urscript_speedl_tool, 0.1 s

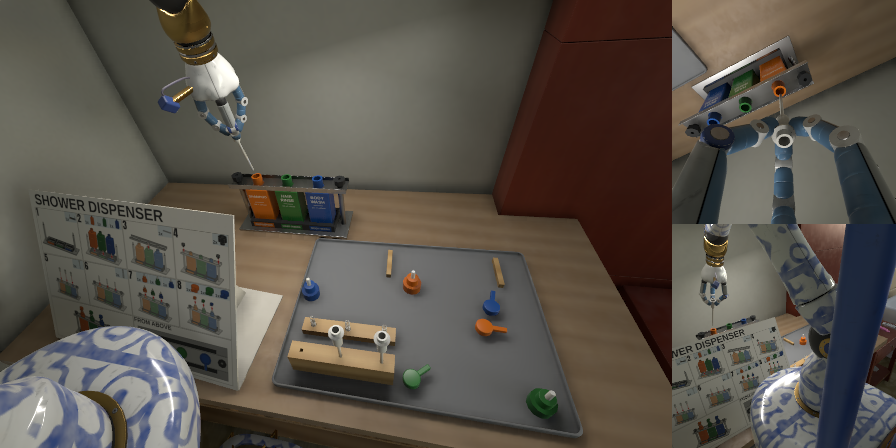R -233 258 585, -2 97 26, -41 -24 88, 9, tips 0 -15 146, 12 7 146, -9 5 145. Base. Camera 538, -6 68 73, 100 9 0

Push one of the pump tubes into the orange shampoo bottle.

speedl(in_tool([-0.007, 0.004, 0.034, 0.00, 0.00, 0.00]), a=5)
rq_move(255)
set_thumb([0.000, 0.000, 0.000])
set_index([0.000, 0.000, 0.000])
set_middle([0.000, 0.000, 0.000])
set_base([0.000, 0.000, 0.00])
